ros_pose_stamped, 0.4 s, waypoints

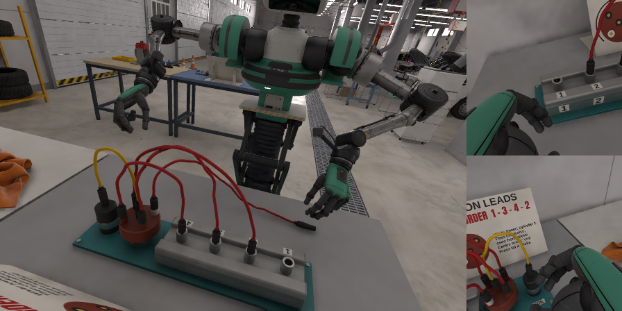R 486 -334 257, 40 53 -75, 80 -61 0, 25, tips 15 27 124, 24 67 126, 6 67 125, -10 40 66, -21 39 60. L 462 187 124, 10 -39 -91, -98 -21 -2, 32, tips 15 -23 124, 24 -71 125, 6 -71 126, -10 -40 66, -22 -39 59. Base. Camera 992 69 523, -86 -19 -48, -28 95 11
right_pose: {position: {x: 0.4863, y: -0.3345, z: 0.2568}, orientation: {x: -0.839, y: -0.415, z: -0.316, w: 0.157}}
right_gripper: {position: 0.0246}
right_thumb: {thumb_x: 0.0152, thumb_y: 0.0270, thumb_z: 0.1243}
right_index: {index_x: 0.0240, index_y: 0.0665, index_z: 0.1255}
right_middle: {middle_x: 0.0061, middle_y: 0.0666, middle_z: 0.1251}
right_ring: {ring_x: -0.0096, ring_y: 0.0404, ring_z: 0.0659}
right_little: {little_x: -0.0214, little_y: 0.0387, little_z: 0.0596}
left_pose: {position: {x: 0.4621, y: 0.1867, z: 0.1242}, orientation: {x: 0.759, y: -0.618, z: 0.166, w: 0.123}}
left_gripper: {position: 0.0322}
left_thumb: {thumb_x: 0.0154, thumb_y: -0.0234, thumb_z: 0.1242}
left_index: {index_x: 0.0238, index_y: -0.0705, index_z: 0.1252}
left_middle: {middle_x: 0.0064, middle_y: -0.0707, middle_z: 0.1255}
left_ring: {ring_x: -0.0097, ring_y: -0.0401, ring_z: 0.0661}
left_little: {little_x: -0.0216, little_y: -0.0391, little_z: 0.0594}
base: {forward: 0.0000, left: 0.0000, turn_left: 0.000}

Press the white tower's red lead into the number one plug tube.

right_pose: {position: {x: 0.4865, y: -0.3346, z: 0.2565}, orientation: {x: -0.839, y: -0.415, z: -0.316, w: 0.157}}
right_gripper: {position: 0.0240}
right_thumb: {thumb_x: 0.0155, thumb_y: 0.0269, thumb_z: 0.1244}
right_middle: {middle_x: 0.0061, middle_y: 0.0668, middle_z: 0.1258}
right_ring: {ring_x: -0.0096, ring_y: 0.0404, ring_z: 0.0660}
right_little: {little_x: -0.0207, little_y: 0.0388, little_z: 0.0591}
left_pose: {position: {x: 0.4264, y: 0.2035, z: 0.0954}, orientation: {x: 0.718, y: -0.696, z: -0.011, w: -0.022}}
left_gripper: {position: 0.0318}
left_thumb: {thumb_x: 0.0160, thumb_y: -0.0232, thumb_z: 0.1245}
left_index: {index_x: 0.0237, index_y: -0.0704, index_z: 0.1251}
left_middle: {middle_x: 0.0071, middle_y: -0.0700, middle_z: 0.1256}
left_ring: {ring_x: -0.0097, ring_y: -0.0401, ring_z: 0.0657}
left_little: {little_x: -0.0215, little_y: -0.0394, little_z: 0.0594}
base: {forward: 0.0000, left: 0.0001, turn_left: 0.000}
